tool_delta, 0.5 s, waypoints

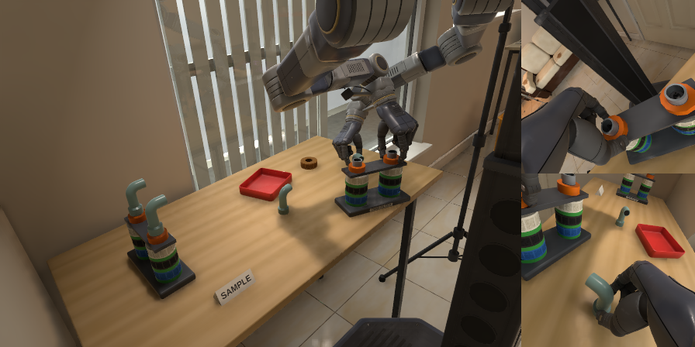R 258 505 977, 19 93 -31, -86 0 -52, 9, tips 15 30 124, 16 62 126, 7 45 63, -10 42 57, -21 41 51. L 317 404 809, 2 100 0, -41 1 91, 18, tips 28 -25 123, 14 -71 125, 7 -45 63, -10 -43 56, -22 -42 51. Base. Camera 534, -4 46 89, 100 9 0

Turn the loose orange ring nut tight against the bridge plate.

R500500500500500500491t501508498i502492497m500500500r500499500l500500500 L503502506499501506485t491471490i506532489m500500500r500500500l501501501 B500500500
